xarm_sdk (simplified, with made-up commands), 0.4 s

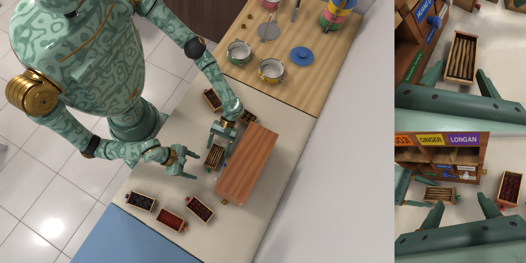R 518 -127 125, 66 25 -71, 36 -93 0, 72. L 550 8 30, 7 -73 -68, -100 -9 0, 72. Base. Camera 656 -298 1090, -20 30 -93, 86 51 -2
right.set_servo_cartesian([517.6, -126.9, 124.9, 179.6, -44.7, 21.5])
right.set_gripper_position(559)
left.set_servo_cartesian([549.5, 8.0, 30.2, -179.8, -46.9, -84.7])
left.set_gripper_position(554)
base.move(0.0, 0.0, 0.0)

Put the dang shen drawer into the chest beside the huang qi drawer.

right.set_servo_cartesian([508.4, -127.6, 129.6, 179.9, -45.1, 25.3])
left.set_servo_cartesian([550.5, 6.2, 25.1, -179.9, -46.6, -84.2])
left.set_gripper_position(351)
base.move(-0.1, 0.0, 0.0)
